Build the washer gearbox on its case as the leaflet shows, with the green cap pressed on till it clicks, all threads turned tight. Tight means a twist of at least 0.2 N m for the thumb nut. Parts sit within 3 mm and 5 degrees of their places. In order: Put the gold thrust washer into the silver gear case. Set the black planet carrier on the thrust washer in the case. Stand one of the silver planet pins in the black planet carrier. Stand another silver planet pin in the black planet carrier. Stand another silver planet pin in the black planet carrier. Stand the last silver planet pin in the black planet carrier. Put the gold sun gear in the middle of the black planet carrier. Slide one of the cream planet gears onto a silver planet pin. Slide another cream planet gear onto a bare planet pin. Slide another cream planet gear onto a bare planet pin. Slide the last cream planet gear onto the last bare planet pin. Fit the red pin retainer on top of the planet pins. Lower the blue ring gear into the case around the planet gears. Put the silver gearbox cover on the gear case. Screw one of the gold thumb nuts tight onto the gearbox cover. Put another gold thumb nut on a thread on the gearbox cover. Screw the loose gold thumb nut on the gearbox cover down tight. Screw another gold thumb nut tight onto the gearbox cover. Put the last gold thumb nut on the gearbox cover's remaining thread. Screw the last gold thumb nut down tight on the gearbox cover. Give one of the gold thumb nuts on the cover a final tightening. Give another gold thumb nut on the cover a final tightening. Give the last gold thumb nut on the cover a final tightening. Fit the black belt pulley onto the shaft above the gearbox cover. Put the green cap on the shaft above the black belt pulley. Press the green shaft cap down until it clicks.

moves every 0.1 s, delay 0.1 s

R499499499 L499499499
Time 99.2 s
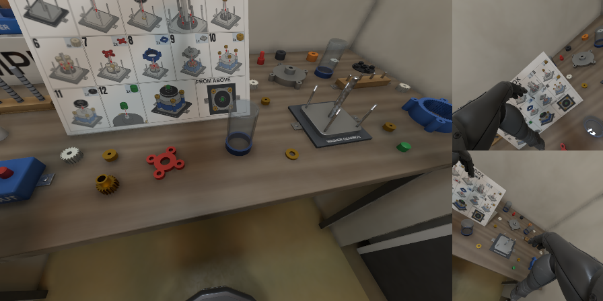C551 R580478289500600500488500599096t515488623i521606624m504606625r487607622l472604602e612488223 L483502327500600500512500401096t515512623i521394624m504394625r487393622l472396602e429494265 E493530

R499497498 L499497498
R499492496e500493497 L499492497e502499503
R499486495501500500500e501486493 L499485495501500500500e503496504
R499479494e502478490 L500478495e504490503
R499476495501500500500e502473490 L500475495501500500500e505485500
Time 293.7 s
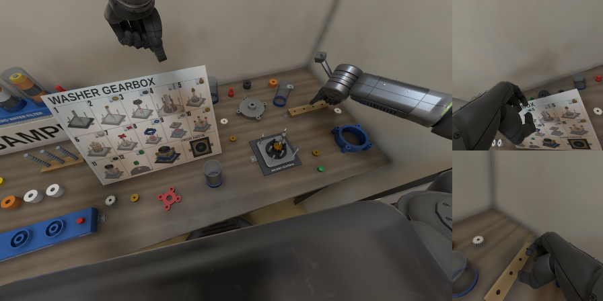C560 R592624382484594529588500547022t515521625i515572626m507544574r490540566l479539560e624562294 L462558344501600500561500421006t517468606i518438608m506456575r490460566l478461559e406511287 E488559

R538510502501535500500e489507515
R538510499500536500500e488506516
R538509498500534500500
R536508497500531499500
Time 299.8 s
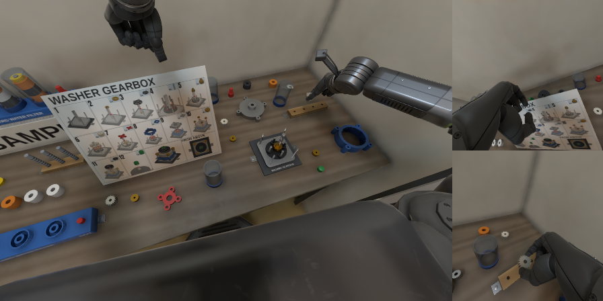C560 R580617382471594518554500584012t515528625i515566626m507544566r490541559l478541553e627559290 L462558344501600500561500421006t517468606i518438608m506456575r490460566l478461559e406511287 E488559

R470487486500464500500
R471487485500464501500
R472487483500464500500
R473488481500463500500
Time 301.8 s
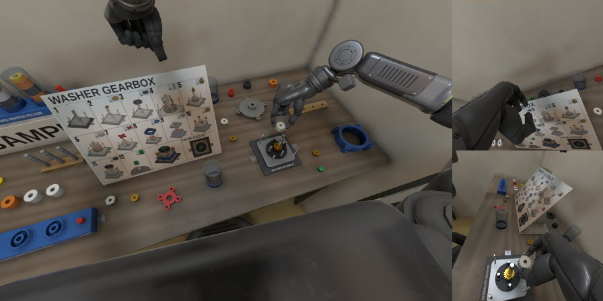C560 R544611339494594466402500517012t515528625i515566626m507544566r490541559l478541553e622560297 L462558344501600500561500421006t517468606i518438608m506456575r490460566l478461559e406511287 E488559

R499527499
R499516499
hold
hold
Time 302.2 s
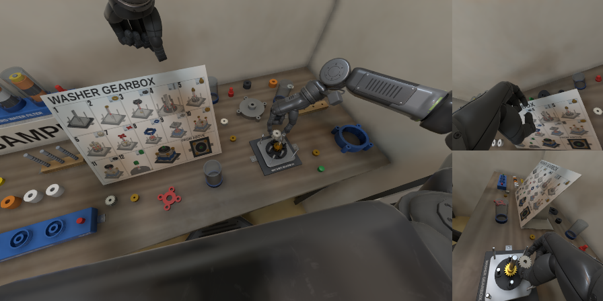C560 R544620339494594466402500518012t515528625i515566626m507544566r490541559l478541553e622563297 L462558344501600500561500421006t517468606i518438608m506456575r490460566l478461559e406511287 E488559

hold
R501501500
R501504500
R501506500
R499506499
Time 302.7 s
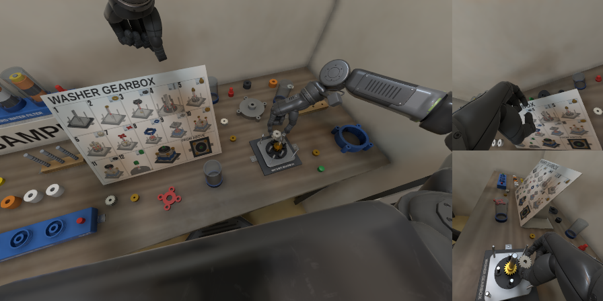C560 R544622339494594466402500518012t515528625i515566626m507544566r490541559l478541553e622563297 L462558344501600500561500421006t517468606i518438608m506456575r490460566l478461559e406511287 E488559

R499505499
R499504499
hold
hold
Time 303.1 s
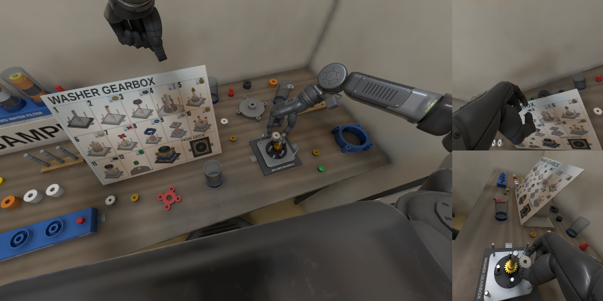C560 R544624339494594466402500518012t515528625i515566626m507544566r490541559l478541553e621564298 L462558344501600500561500421006t517468606i518438608m506456575r490460566l478461559e406511287 E488559

hold
R499503498
R499507498
R499510499
R500510499
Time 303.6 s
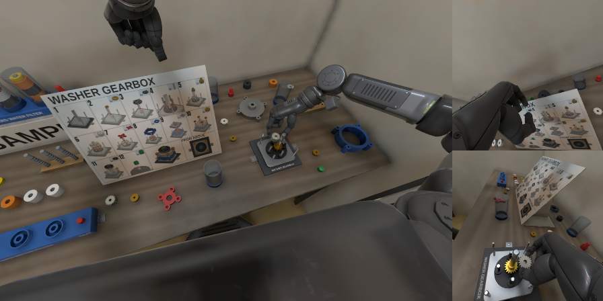C560 R544625339494594466402500518012t515528625i515566626m507544566r490541559l478541553e621565298 L462558344501600500561500421006t517468606i518438608m506456575r490460566l478461559e406511287 E488559

R500508500
R500506499
R499502499
hold
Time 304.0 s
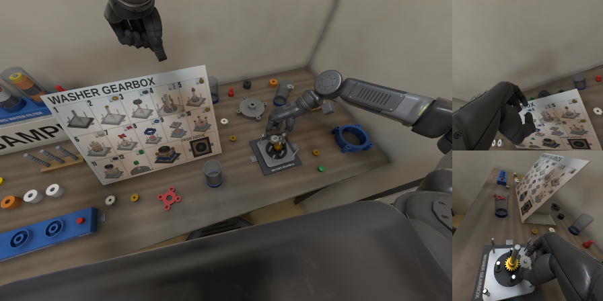C560 R545629339494594466402500518012t515528625i515566626m507544566r490541559l478541553e621566298 L462558344501600500561500421006t517468606i518438608m506456575r490460566l478461559e406511287 E488559

hold
hold
R499499499t500503499i500496499
R499500499t500499500i500501500
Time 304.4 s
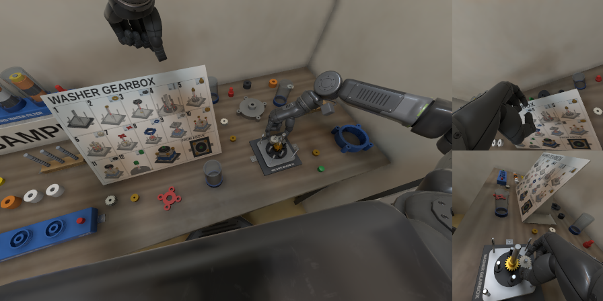C560 R544629339494594466402500518012t515528625i515566626m507544566r490541559l478541553e621566298 L462558344501600500561500421006t517468606i518438608m506456575r490460566l478461559e406511287 E488559

hold
R499498499t500499500i500502500
R499489499t500498500i500502500
R499478499t500497500i500503500
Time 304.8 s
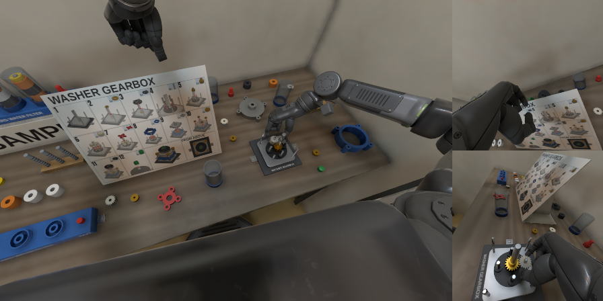C560 R544630339494594466402500518014t515526625i515568626m507544566r490541559l478541553e621566298 L462558344501600500561500421006t517468606i518438608m506456575r490460566l478461559e406511287 E488559

R500468499t500495500i500504500m500500502r500500502l500500502
R500463500m500500505
R501462504501502499500m499500506
R504465511502505499500m499500505r500500502l500500502e503485499
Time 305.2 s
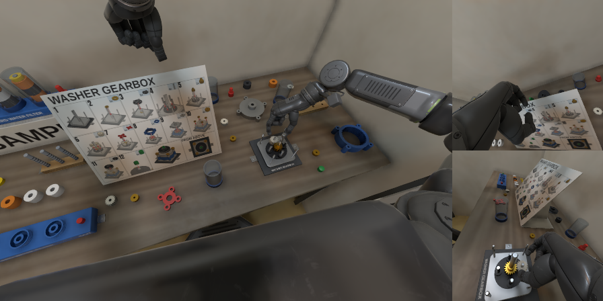C560 R544620339494594466402500518021t514522625i515572626m507544569r490541561l478541555e622563297 L462558344501600500561500421006t517468606i518438608m506456575r490460566l478461559e406511287 E488559

R511476525504512499500e503488498
R517487540506518498500r500500502
R523494553507524497500m500500501r500500502l500500502
R525496561508528496500r500500502
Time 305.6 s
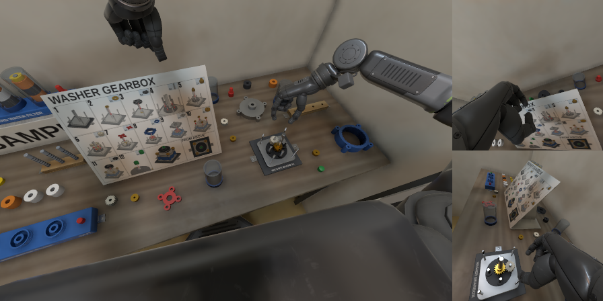C560 R547610346492595470404500527022t514521625i515573626m506543573r490541563l478541557e623559297 L462558344501600500561500421006t517468606i518438608m506456575r490460566l478461559e406511287 E488559

R526496564509529495500r500500502
R526496565509530493500l501499501
R526496565509530492500r500499501
R525498565508530492500e485498520
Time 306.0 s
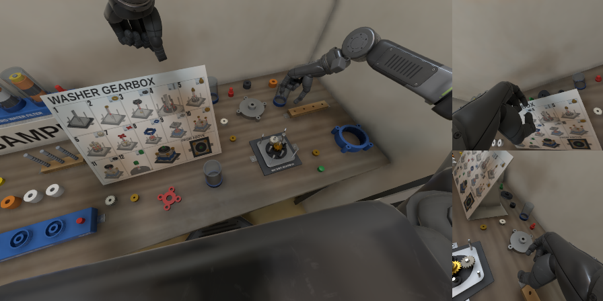C560 R556609370488598484419500559022t514521625i515573626m506543574r490541565l478540558e621559299 L462558344501600500561500421006t517468606i518438608m506456575r490460566l478461559e406511287 E488559

R525499566507530491500l501499501e480495525
R525502565506529491500
R522515559505526491500
R519531551504523492500
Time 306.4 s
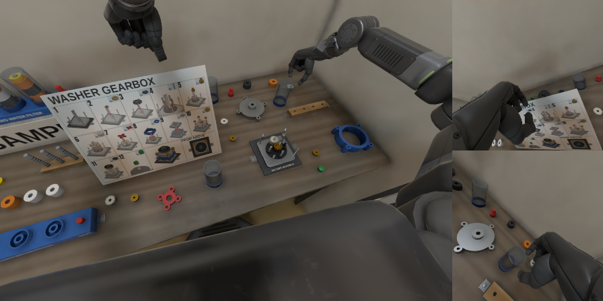C560 R568609399496600497453501588022t514521625i515573626m506543574r490540566l479539560e613558309 L462558344501600500561500421006t517468606i518438608m506456575r490460566l478461559e406511287 E488559

R514543540503518493500
R511545530503514494500
R507538520502510495500
R505528513501507497500
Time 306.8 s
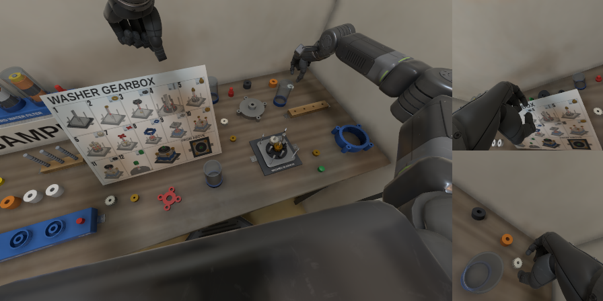C560 R574623416504600500476501597022t515521625i515573626m506543574r490540566l479539560e601563318 L462558343501600500561500421006t517468606i518438608m506456575r490460566l478461559e406511287 E488559

R502515507501504498500
hold
hold
hold
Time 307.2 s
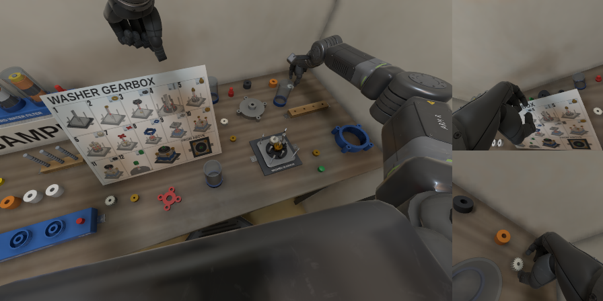C560 R576631420506600501483500599022t515521625i515573626m506543574r490540566l479539560e595566321 L462558343501600500561500421006t517468606i518438608m506456575r490460566l478461559e406511287 E488559

hold
R499504499
R499508499
R499513498
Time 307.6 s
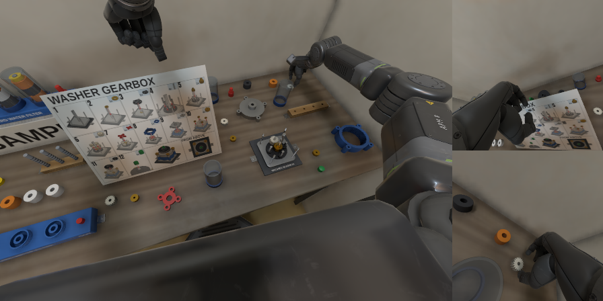C560 R576632420507600501483500599022t515521625i515573626m506543574r490540566l479539560e595567321 L462558343501600500561500421006t517468606i518438608m506456575r490460566l478461559e406511287 E488559

R500513499
R500513499
R499510499
R499505498
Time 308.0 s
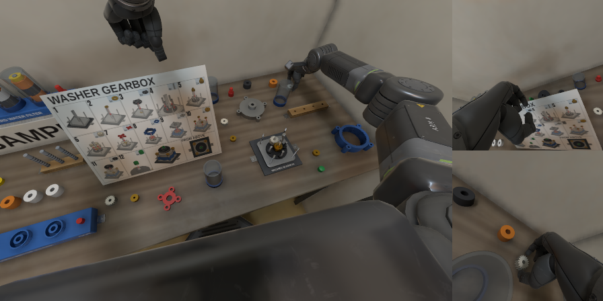C560 R576638420507600501483500599022t515521625i515573626m506543574r490540566l479539560e594570321 L462558343501600500561500421006t517468606i518438608m506456575r490460566l478461559e406511287 E488559

hold
hold
hold
Rt500504500i500496500
Rt500506500i500494500
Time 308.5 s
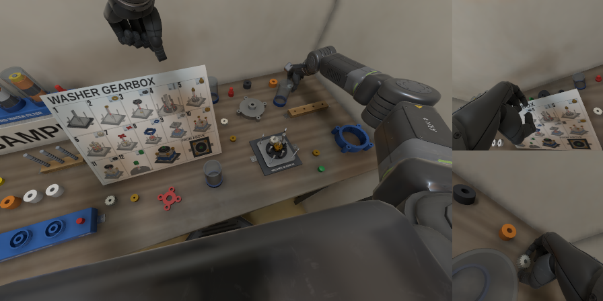C560 R576639420507600501483500599022t515521625i515573626m506543574r490540566l479539560e593570321 L462558343501600500561500421006t517468606i518438608m506456575r490460566l478461559e406511287 E488559

Ri500494500
Rt500505500i500493500
Rt500505500i500493500
Rt500502499i500497499
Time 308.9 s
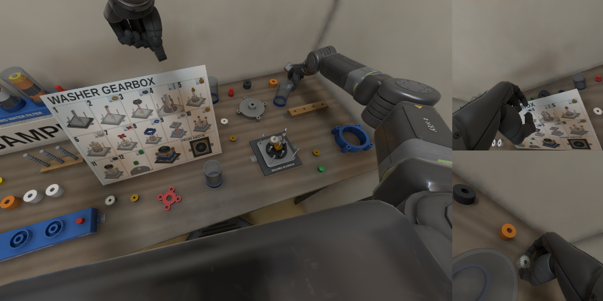C560 R576639420507600501483500599013t515527625i515566626m506543574r490540566l479539560e593570321 L462558343501600500561500421006t517468606i518438608m506456575r490460566l478461559e406511287 E488559

Rt501506498i501493498m500500498r500500498l500501498
Ri501494498m500500497r500500497l500500497
Rt501508498i501493498m500500497r500500497
Rm500500497r500500497l500500498
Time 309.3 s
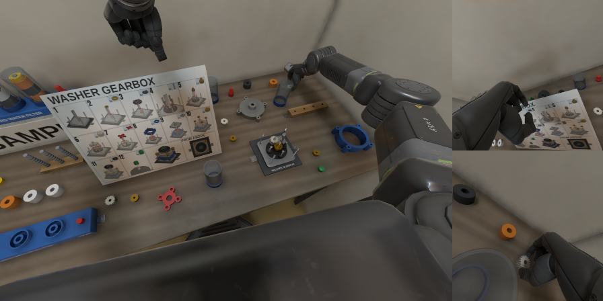C560 R576639419507600501483500599012t515527624i515565626m506544571r490540563l479539557e593570321 L462558343501600500561500421006t517468606i518438608m506456575r490460566l478461559e406511287 E488559

Rt501507499m500500497r500500497l501501498
hold
Rm500500497r500501498l500501498
hold
R499493499500499500500
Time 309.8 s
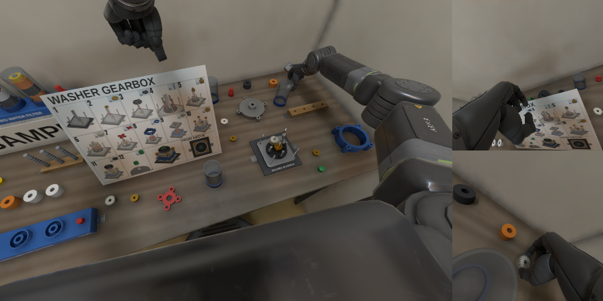C560 R576639419507600501483500599013t515527625i515565625m506544568r490540561l479540555e593570321 L462558343501600500561500421006t517468606i518438608m506456575r490460566l478461559e406511287 E488559

R499484498
R498471494500495500500e513485496
R496461488500489500500e520481492
R492451481500481500500e526479486
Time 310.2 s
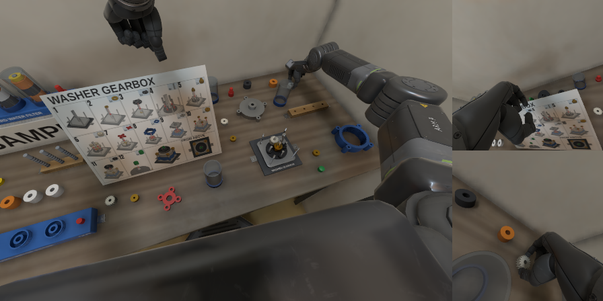C560 R576634419507600501481500598012t515527625i515565625m506544567r490541560l478541554e596568320 L462558343501600500561500421006t517468606i518438608m506456575r490460566l478461559e406511287 E488559

R489443475500475500500e527480484
R487444470500470500500e525482484
R486455467500467500500
R485471465499465500500
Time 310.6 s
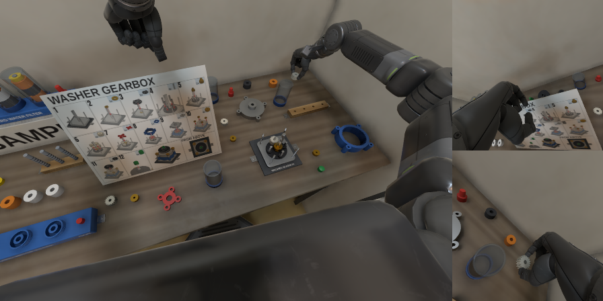C560 R573617412507600503458500591012t515527625i515565625m506544567r490541560l478541554e606560315 L462558343501600500561500421006t517468606i518438608m506456575r490460566l478461559e406511287 E488559

R485484465499464501500
R485492464499463501500
R486495464500463501500
R485495464500463500500
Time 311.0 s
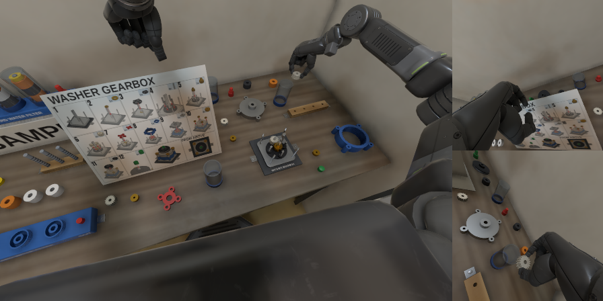C560 R568607400505600505422500563012t515527625i515565625m506544567r490541560l478541554e611559311 L462558343501600500561500421006t517468606i518438608m506456575r490460566l478461559e406511287 E488559

R485495464500463500500e501499499
R485496464499463500500
R486496465499464500500
R485496465499464500500
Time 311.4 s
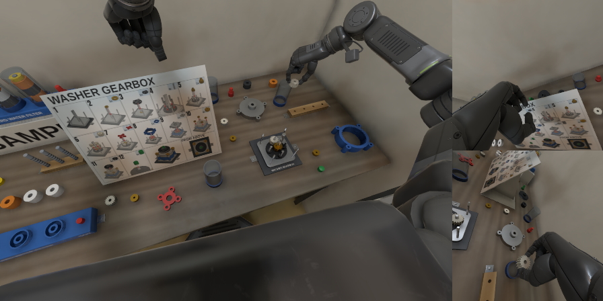C560 R562605385501600508401500514012t515527625i515565625m506544567r490541560l478541554e612559309 L462558344501600500561500421006t517468606i518438608m506456575r490460566l478461559e406511287 E488559

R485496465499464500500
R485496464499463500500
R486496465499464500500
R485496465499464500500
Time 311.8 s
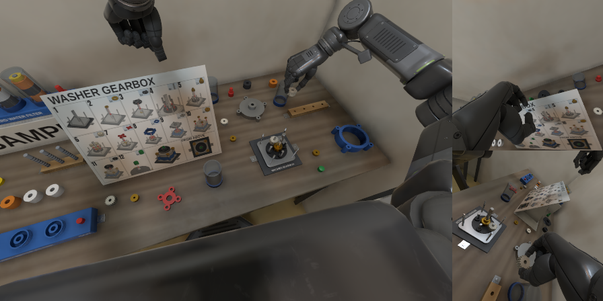C560 R557604372498600507406501467012t515527625i515565625m506544567r490541560l478541554e611560311 L462558344501600500561500421006t517468606i518438608m506456575r490460566l478461559e406511287 E488559

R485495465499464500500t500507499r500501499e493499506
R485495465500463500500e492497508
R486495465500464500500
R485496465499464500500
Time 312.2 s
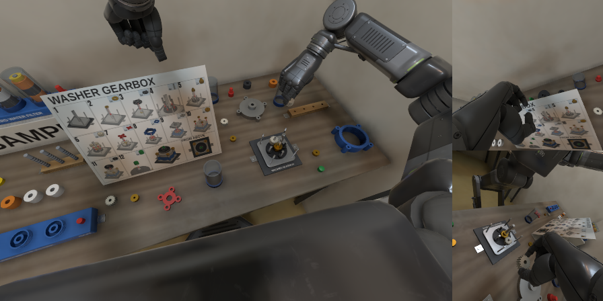C560 R552603359495600505432500427013t515527625i515565625m506544567r490542559l478541554e608560313 L462558344501600500561500421006t517468606i518438608m506456575r490460566l478461559e406511287 E488559

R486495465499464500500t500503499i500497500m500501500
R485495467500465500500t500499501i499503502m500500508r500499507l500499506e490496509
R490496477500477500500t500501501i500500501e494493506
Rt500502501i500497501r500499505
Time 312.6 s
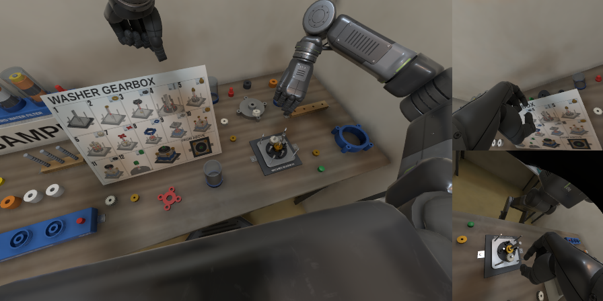C560 R547602346493600502472500404003t515534624i516559625m506544568r490541561l478540555e605560316 L462558344501600500561500421006t517468606i518438608m506456575r490460566l478461559e406511287 E488559

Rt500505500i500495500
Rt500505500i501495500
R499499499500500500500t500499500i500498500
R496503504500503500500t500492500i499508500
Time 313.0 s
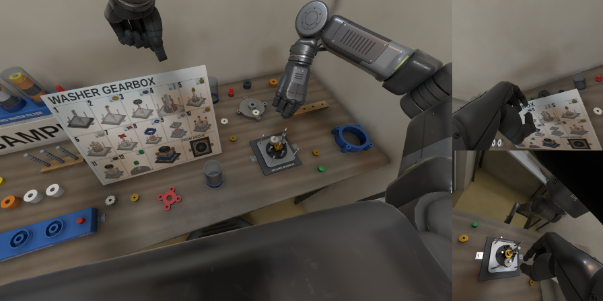C560 R546601343493600502481500402000t515537624i516556626m506543574r490540566l478539560e605559316 L462558344501600500561500421006t517468606i518438608m506456575r490460566l478461559e406511287 E488559

R493509511500506500500t500486500i499515500
R489518521500512500500t500487500i499515500
R485524530500516500500t500491500
R480531539500521500500
